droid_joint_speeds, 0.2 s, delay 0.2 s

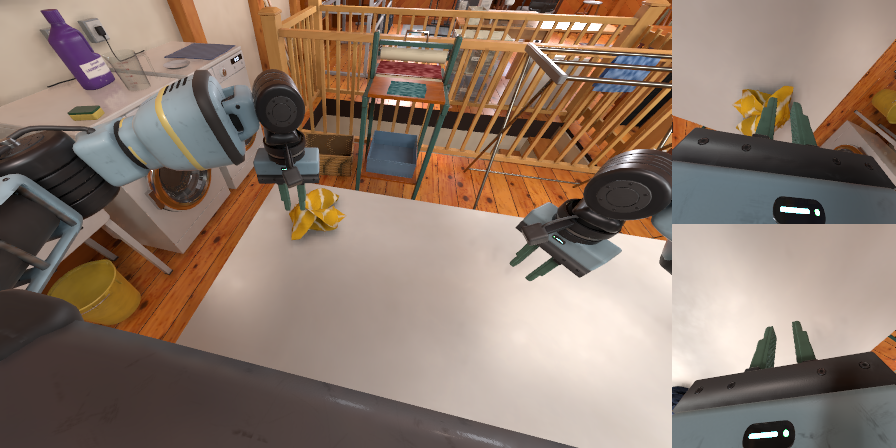R joints 108 57 -83 108 86 -91 102, 484 -295 915, 0 1 -100, 77 63 1, 24. L joints 109 36 -77 98 86 -100 75, 516 177 957, -2 1 -100, -24 97 1, 20. Torso joints 414. Base. Head 12 50. Camera 185 16 1316, 63 13 -77, 21 -98 0

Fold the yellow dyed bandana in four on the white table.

[-0.02, 0.00, -0.01, -0.01, -0.01, 0.02, -0.01, 0.78, 0.00, -0.16, -0.09, -0.27, -0.02, 0.10, 0.64, 0.82, 0.008, 0.000, 0.000, 0.00, 0.00, 0.00]
